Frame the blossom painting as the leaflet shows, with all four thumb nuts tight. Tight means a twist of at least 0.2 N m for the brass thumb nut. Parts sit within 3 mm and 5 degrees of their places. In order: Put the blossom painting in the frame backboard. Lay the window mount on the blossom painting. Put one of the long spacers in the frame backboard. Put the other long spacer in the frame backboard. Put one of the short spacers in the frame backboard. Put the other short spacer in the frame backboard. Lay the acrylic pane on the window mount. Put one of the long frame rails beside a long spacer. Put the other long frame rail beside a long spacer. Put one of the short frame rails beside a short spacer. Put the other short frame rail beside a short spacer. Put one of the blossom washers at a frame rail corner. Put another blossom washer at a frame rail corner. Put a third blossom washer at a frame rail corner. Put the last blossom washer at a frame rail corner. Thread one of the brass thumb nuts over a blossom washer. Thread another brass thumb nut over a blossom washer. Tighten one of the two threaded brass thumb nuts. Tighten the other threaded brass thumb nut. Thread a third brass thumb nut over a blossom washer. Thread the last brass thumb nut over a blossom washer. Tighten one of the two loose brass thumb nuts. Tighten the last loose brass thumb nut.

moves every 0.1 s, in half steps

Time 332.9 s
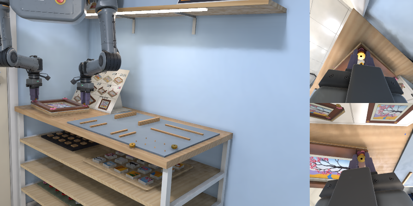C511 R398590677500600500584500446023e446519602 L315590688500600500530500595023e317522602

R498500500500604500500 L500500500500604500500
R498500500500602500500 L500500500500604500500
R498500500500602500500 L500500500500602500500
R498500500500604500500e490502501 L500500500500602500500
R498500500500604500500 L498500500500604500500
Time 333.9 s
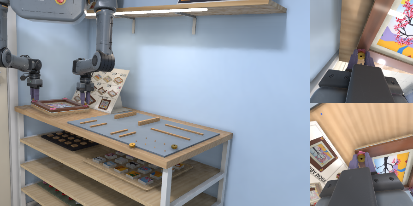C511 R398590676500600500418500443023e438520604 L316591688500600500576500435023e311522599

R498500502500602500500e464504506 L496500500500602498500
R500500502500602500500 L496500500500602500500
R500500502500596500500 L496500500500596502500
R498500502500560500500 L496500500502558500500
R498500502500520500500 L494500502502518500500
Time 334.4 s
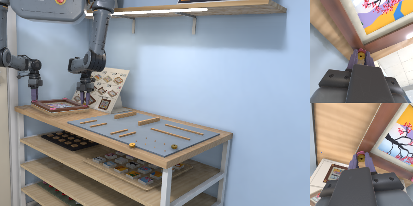C511 R398590676500600500401500515023e427520605 L316591688501600500511500401023e309522602

L494500502500502502500
hold
hold
R500500502500500500510 L496500502500498502510
hold
hold
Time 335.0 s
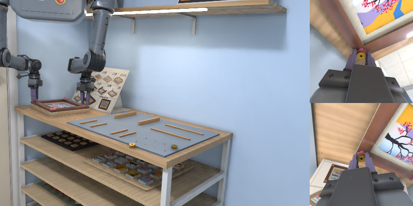C511 R398590676500600500401500515023e427520605 L316591688501600500510500401030e308522603

hold
hold
hold
R498500498500492500500 L498498500500492500500
R498500500500456500500e530504496 L498498500500456500500
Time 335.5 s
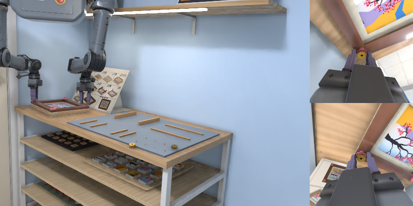C511 R398590677500600500400500508033e427520605 L315590688500600500518500402033e308522602

R500500500500418500500 L502500500500418500500
R504500498500400500500 L504502498500400500500
R502500500500398502500 L502500498500398500500
R498500498500398502500 L500500500500398500500
R500500500500398500500 L500500500500398500500
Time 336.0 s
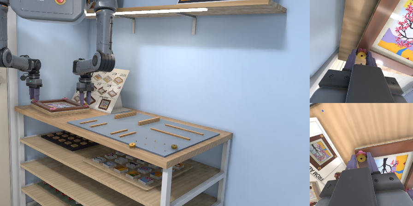C511 R398590676500600500435500424033e438520604 L315590688501600500590499457033e311522599

R500500500500398500500 L500500500500398500500
R500498500500398502500 L500500500500398502500
R498500500500398502500 L500500500500398502500
R500500500500398500500 L500500500500400500500
R500500500500398500500 L500500500500400500500
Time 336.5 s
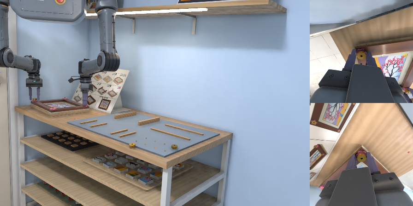C511 R398590677501600500518500402033e444519602 L315590688500600500591500542033e313522599

R500500500500398502500 L500500500500398500500
R500500500500400502500 L500500500500398500500
R500500500500400500500 L502500500498398500500
R502500500500398500500 L502500500498398500500
R500500502498404500500 L500500502500406500500
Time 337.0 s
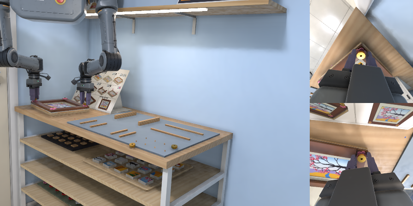C511 R398590677500600500595500469033e447519602 L316590688501600500506500600033e317522602

R498500500498442500500 L500500500500442502500
R500500500500482500500
L498500500500498500500
hold
hold
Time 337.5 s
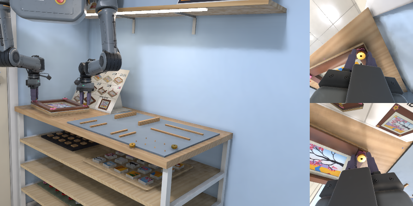C511 R398590677500600500599500485033e447519602 L315590688501600500489500599033e318522604

R498500500500500500467 L500500500500502500467
hold
hold
hold
hold
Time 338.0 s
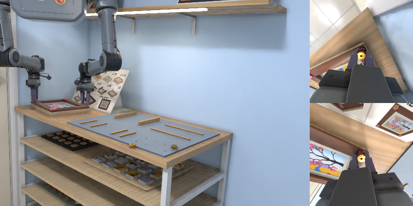C511 R398590677501600500599499485023e447519602 L315591688501600500489500599024e318522604

hold
R498500500500508500500 L500500500500506500500
R498500500500544500500 L500500500500542500500
R498500500500582500500 L500500500500582500500
R498500500500600500500 L500500500500600500500
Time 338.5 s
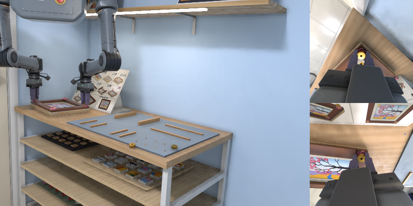C511 R398590677501600500584499446023e446519602 L316591688501600500530500595023e317522602

R498500500500604500500 L500500500500604500500
R498500500502604500500 L500500500502604500500
R498500500502602500500 L500500500502602500500
R498500502500602500500e490502499 L500500500500600500500
R498500502500604502500 L500500500500600500500
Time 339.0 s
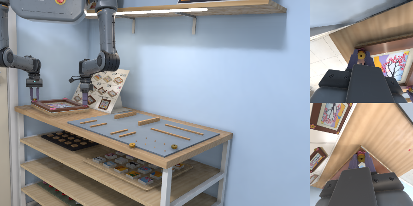C511 R398590677501600500513500401023e444519602 L316591688500600500593500536023e313522599

R498500502502604500500 L500500500500602500500
R498500502502604500500 L498500500500604500500
R498500502502604500500 L498500500502602500500
R498500502502604500500 L498500500502600500500
R498500502502604500500 L498500500500602500500
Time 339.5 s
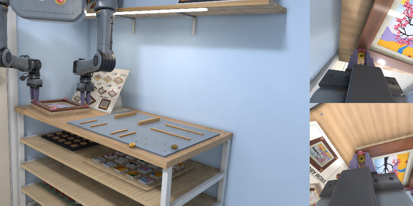C511 R398590676501600500418500443023e439520604 L316591688500600500576500435023e311522599

R498500502502604500500 L498500500500602500500
R498500502502604500500 L498500500500602500500
R498500502502596500500 L498500500500594500500
R498500502502560500500 L498500502500558500500
L498500502500520500500
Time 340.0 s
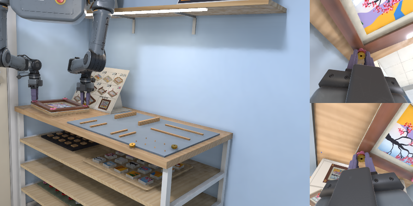C511 R398590676501600500401501514023e427520605 L316591688501600500511500401023e308522602

hold
hold
R498500502500500502510 L498500502500498500510
Re504502498
hold
hold
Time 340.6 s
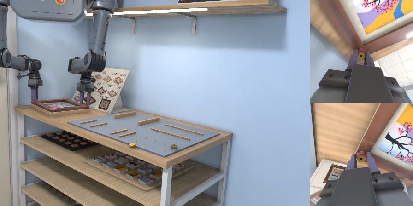C511 R398591677500600500401500515033e427520605 L316591688501600500511500401023e308522602

hold
hold
R502500500500476500500 L500500500500476500500
R500500500500436500500 L500500500500436500500
R502500498500408500500 L502500498500408500500
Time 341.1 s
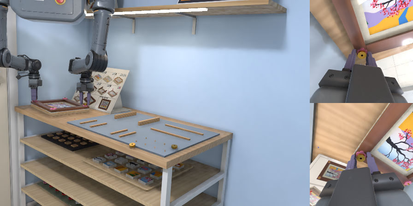C511 R398590677500600500400500492033e431521605 L315591688501600500533500406033e309522602

R502500498500398500500 L502500498500398500500
R500500498500398500500 L500500498500398500500
R498498500500398500500 L500500500500398500500
R500500500500398502500 L500500500500398500500
R500500502500398502500 L502500500500398502500
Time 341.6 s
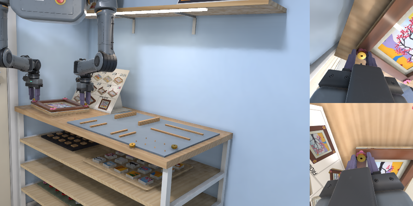C511 R398591677501600500452500412033e441520604 L315591688501600500597499475033e312522598

R498500500500398502500 L500500500498398502500
R500500500500398500500 L498500502500398500500
R502500500500400500500 L500500500500398500500
R500498500500400502500 L502500498500398500500
R500500500500398502500 L500500500500400500500
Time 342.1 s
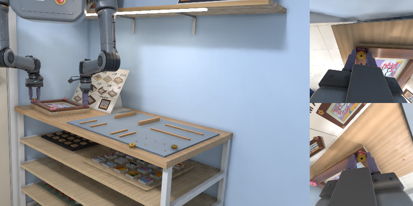C511 R398590677501600500537500407033e445519602 L316591688501600500580500560033e314522599

R500500500500398500500 L500500500500400500500
R500500500500398500500 L500500502498398500500
R500500500500398500500 L500500502498398500500
R500500500498422500500 L500500500500422502500
R500500500498464500500 L500500498500464502500
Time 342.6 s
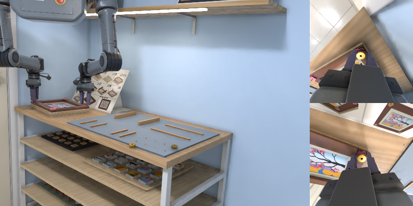C511 R398590677501600500598499482033e447519602 L316591688501600500492500600033e318522603

hold
hold
hold
R500500500500502500467 L500500500500500500467
R500500500 L500500500
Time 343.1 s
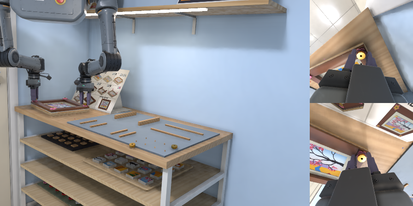C511 R398590677500600500599500485033e447519602 L315591688500600500489500599033e318522604

hold
hold
hold
hold
R498500500500522500500 L500500502500524500500
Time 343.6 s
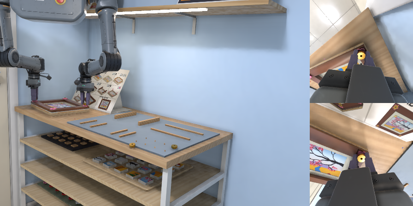C511 R398590677501600500599499483023e447519602 L316591688500600500491500600023e318522604

R498500500502564500500 L500500502500566500500
R498500500502594500500 L500500502500594500500
R498500500500602502500 L500500500500602500500
R498500500500604502500 L500500500500604500500
R498500500500604500500 L500500500500602500500
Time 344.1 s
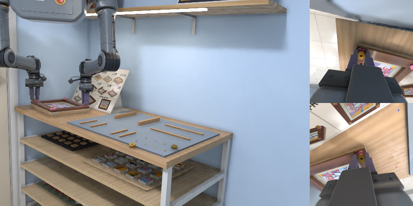C511 R398590677500600500549500413023e445519602 L316591688500600500572500569023e314522600

R498500502500604500500e492500501 L500500500500602500500
R498500502502604500500 L500500500500602500500
R498500502502604500500 L498500500500602500500
R498500502502604500500 L498500500500602500500
R498500502502604500500 L498500500500602500500
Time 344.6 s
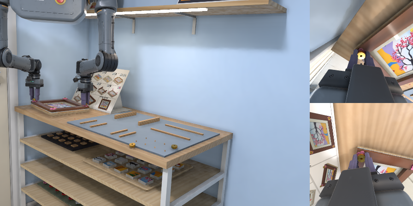C511 R398591676500600500455500411023e442519603 L316591688500600500598500478023e312522599

R498500502502602500500 L498500500500602500500
R498500502502602500500 L498500500500602498500
R498500502502604500500 L498500500500602498500
R498500502502604500500 L498500500500602500500
R498500502502604500500 L498500500500602500500
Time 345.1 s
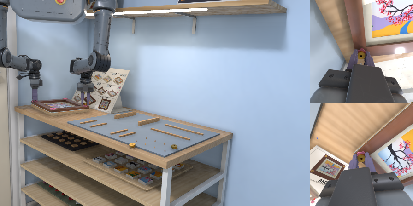C511 R398591676500600500401500488023e433520605 L316591688501600500536500407023e309522601

R498500502500580500500e454500497 L496500502500578500500
R498500502500538500500 L496500502500536500500
hold
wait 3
R498500502500500500510 L496500502500498500510
hold
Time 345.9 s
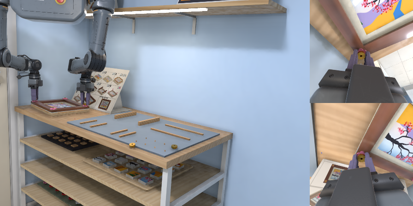C511 R398591676501600500401501515023e427520605 L316591688501600500510500401023e308522603

hold
hold
hold
hold
R500500500500476500500 L502500500500476500500
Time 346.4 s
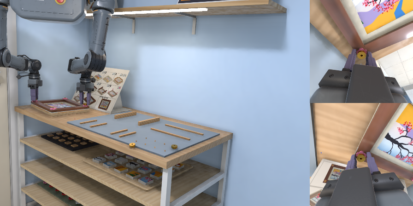C511 R398591677500600500401500512033e427520605 L315591688501600500513500401033e308522603

R500500500500436500500 L500500500500434500500
R502500498500408500500 L502500498500406500500
R502500498500398502500 L502500498500400500500
R500500498500398502500 L500500500500398502500
R498500500500398500500 L500500502500398502500
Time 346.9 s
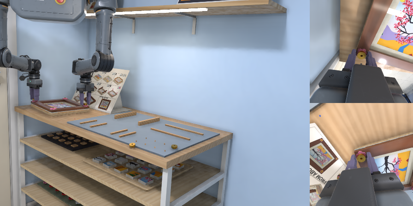C511 R398591676500600500428500431033e437520604 L315591688500600500586500449033e311522599

R500500502500398500500 L500500500500398500500
R500498500500398502500 L502500500500398500500
R500498498500398502500 L500500500500398500500
R500500498500400500500 L498500500500400500500
R502500502500400500500 L500500500500398500500
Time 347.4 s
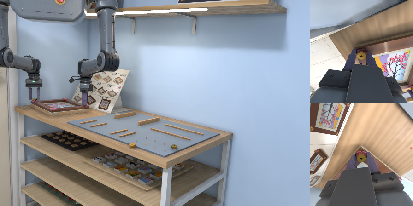C511 R398591676501600500518500402033e444519602 L315591688501600500590499543033e314522599

R500500500500398502500 L502500500500398500500
R500500500500422502500 L500500500498400502500
R500500498500464500500 L498500500498398502500
R500500500500492500500 L498500502500398500500
L500500500500398500500
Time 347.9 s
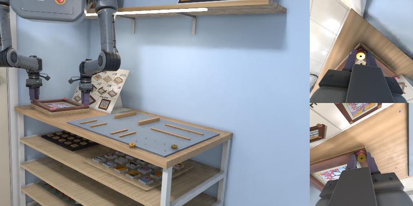C511 R398590676500600500560500420033e446519601 L315591688501600500515500599033e317522602

L502500498500422500500
L500500500500464500500
hold
hold
hold
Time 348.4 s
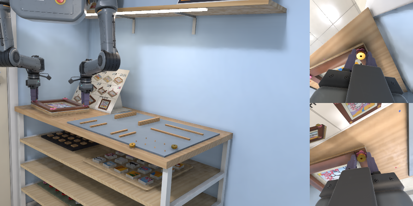C511 R398591676500600500559500420033e445519601 L315591688501600500489500599033e319522604

R500500500500500500467 L502500500500502502467
hold
L498500500500500500500
L498500500
hold
